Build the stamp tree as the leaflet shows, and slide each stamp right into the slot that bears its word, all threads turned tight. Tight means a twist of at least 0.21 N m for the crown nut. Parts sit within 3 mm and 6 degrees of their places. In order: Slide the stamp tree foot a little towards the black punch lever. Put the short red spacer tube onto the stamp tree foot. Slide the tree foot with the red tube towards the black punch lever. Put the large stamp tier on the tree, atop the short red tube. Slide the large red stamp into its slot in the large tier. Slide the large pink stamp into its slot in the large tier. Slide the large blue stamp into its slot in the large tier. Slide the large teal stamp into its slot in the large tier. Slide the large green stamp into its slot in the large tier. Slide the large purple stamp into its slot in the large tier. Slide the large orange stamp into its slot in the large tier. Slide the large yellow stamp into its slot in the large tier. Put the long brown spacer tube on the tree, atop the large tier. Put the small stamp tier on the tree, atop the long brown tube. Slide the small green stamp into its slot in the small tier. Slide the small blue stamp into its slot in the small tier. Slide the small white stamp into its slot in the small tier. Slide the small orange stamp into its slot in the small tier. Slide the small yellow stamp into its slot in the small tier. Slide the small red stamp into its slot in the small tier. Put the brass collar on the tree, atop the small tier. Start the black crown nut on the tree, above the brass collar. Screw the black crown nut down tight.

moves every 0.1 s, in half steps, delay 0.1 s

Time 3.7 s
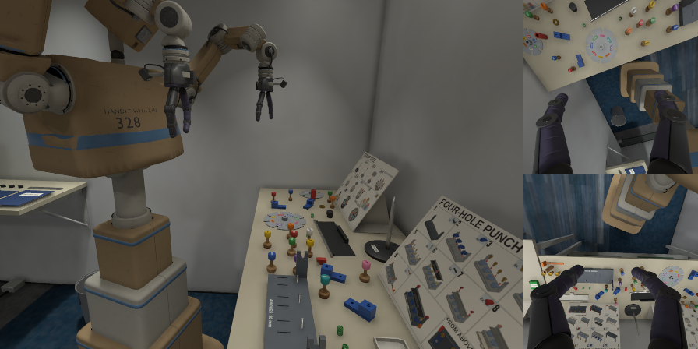C515 R449519418500600502503498600069t500452646i500538647e394428395 L501514530500600500464500407126t500575646i500426647e454437562

R482584407497478500500t500508500i500495500e538558396
R485584407499480499500t500511500i500496500e534570395
R485582410499480499500t500511500e524576400
R484572420497482500500t500505499i500490498e515574416
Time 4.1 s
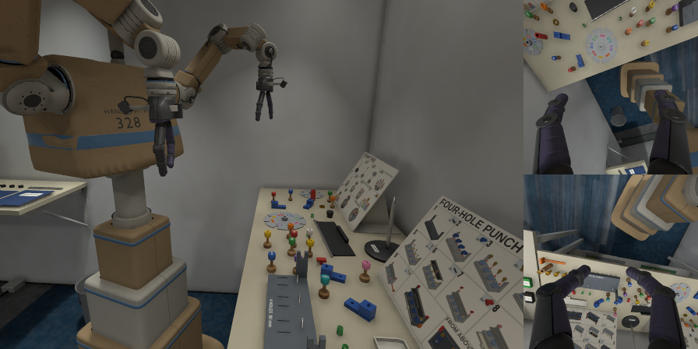C515 R446539396500600501485499599048t500465646i500529647e402443368 L501514530500600500464500407126t500575646i500426647e454437562

R486554438497486500500t500504500i500499500e509564437
R493534461499492499500t500506499i500492498e505546459
R496516480499496499500t500502501i500504501e505530477
R498506493e505518488
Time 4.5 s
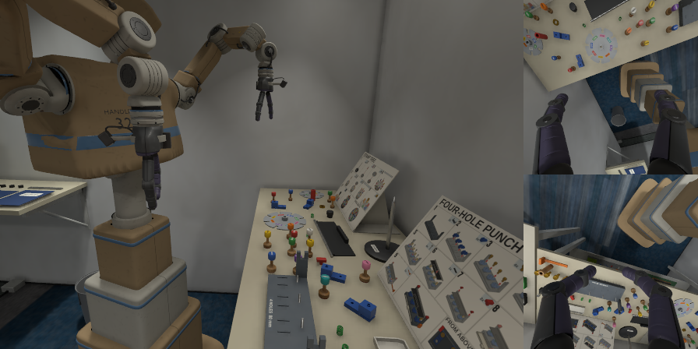C515 R444549385500600501476499597037t500471646i500525646e402452359 L501514530500600500464500407126t500575646i500426647e454437562

Ri500505501e505512494
hold
R497498500
hold
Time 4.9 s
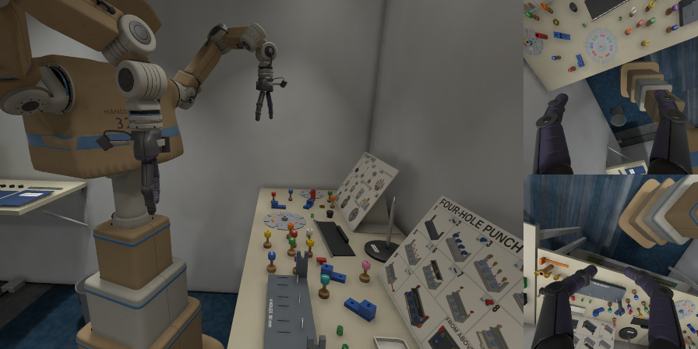C515 R444550384500600501476499597040t500471646i500528647e403455357 L501514530500600500464500407126t500575646i500426647e454437562

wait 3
R497496500
hold
R494496500
hold
R497496500
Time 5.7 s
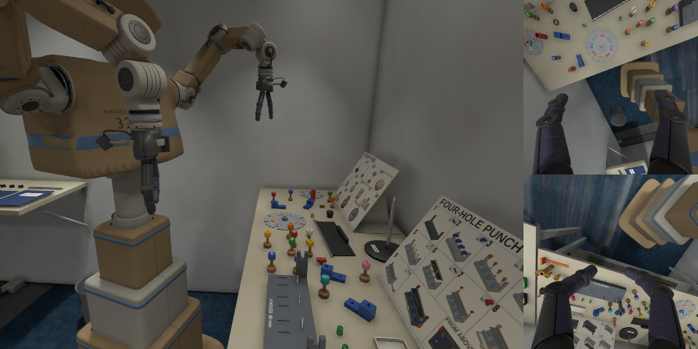C515 R444550384500600500476500597040t500471646i500528647e402455357 L501514530500600500464500407126t500575646i500426647e454437562

hold
hold
L497496503499498499500
L499492510497490497500
L499488521496480496500
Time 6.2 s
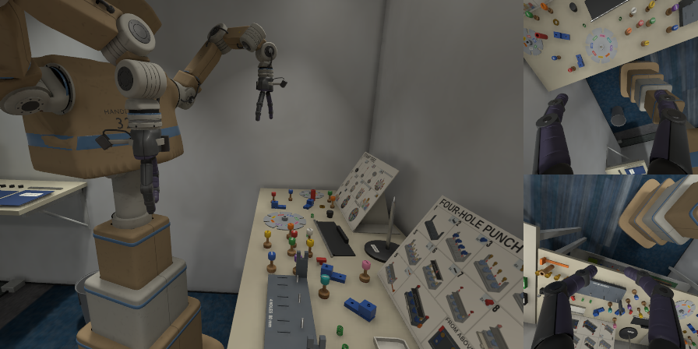C515 R444550384500600501476500597040t500471646i500528647e402455357 L501514531500600499465499406126t500575646i500426647e454438563

L500482530493472493500e481500526
L499480540490462493500e473502535
L499478548486452492500e468508547
L499480554480444492500e464516557
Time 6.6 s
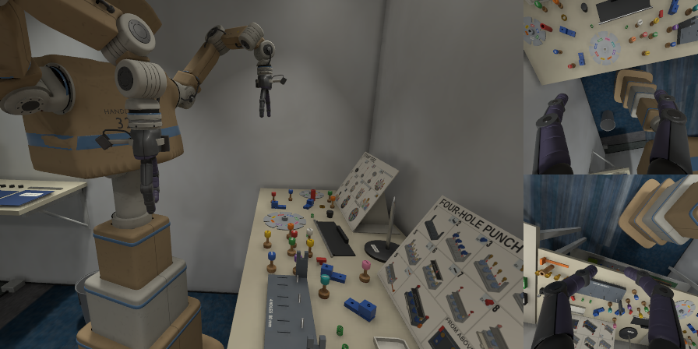C515 R444550384500600501476499597040t500471646i500528647e402455357 L502511538505600493488494401126t500575646i500426647e448439572

L497484557476438494500e459524563
L491490554472434498500e459534565
L489496550466430501500e459544568
L490504540462428506500e462556568
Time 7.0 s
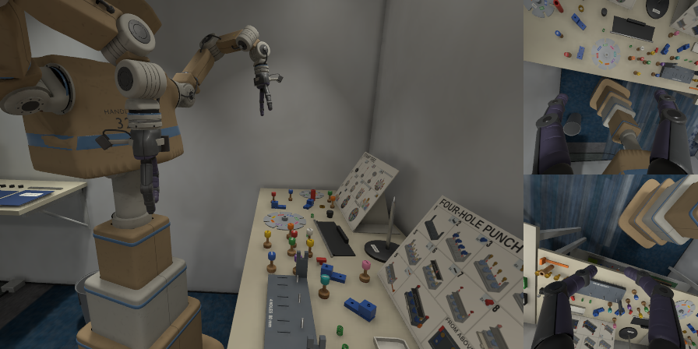C515 R444550384500600501476499597040t500471646i500528647e402455357 L502508548514597481528478407126t500575646i500426647e440443583

L491512527457430512500e469568566
L491520510453432516500e477578560
L494524492451438523500e489586553
L496528472449442529500e503594544
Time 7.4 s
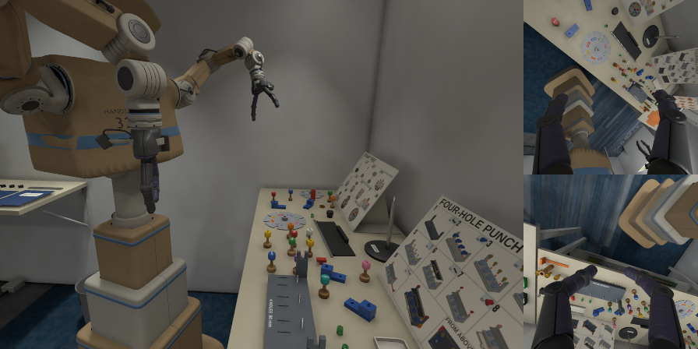C515 R444550384500600501476499597040t500471646i500528647e402455357 L501511553522589460570457443126t500575646i500426647e433458598

L498540452451452536500
L497562429457464544500e545606519
L492576408465476550500e565602503
L484576393474488549500e574584484
